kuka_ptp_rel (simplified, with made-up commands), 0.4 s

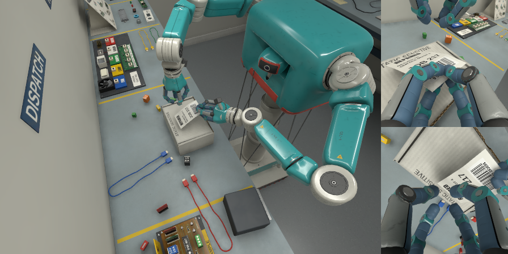R joints 105 19 -85 58 108 -88 -31, 516 6 195, 0 0 -100, -2 100 0, 24, tips 0 -19 123, 18 0 123, 0 18 123, -19 0 123. L joints 52 56 -69 131 -5 -34 -136, 441 51 154, 62 -75 -23, -26 -47 84, 0, tips 0 6 123, 7 0 123, 0 -6 122, -7 0 124. Torso joints 461. Base. Camera 633 545 761, -17 -56 -81, -93 35 -5

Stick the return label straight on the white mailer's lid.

R: PTP_REL {A1 -0.03, A2 0.01, A3 0.00, A4 -0.04, A5 0.00, A6 0.00, A7 -0.06}
R: GRIP(24.1)
L: PTP_REL {A1 1.14, A2 -3.52, A3 -0.78, A4 -1.95, A5 -0.06, A6 -2.07, A7 -0.30}
L: SET_middle({middle_x 1.0, middle_y 0.0, middle_z 1.0})
L: SET_ring({ring_x -0.1, ring_y 0.0, ring_z 1.1})
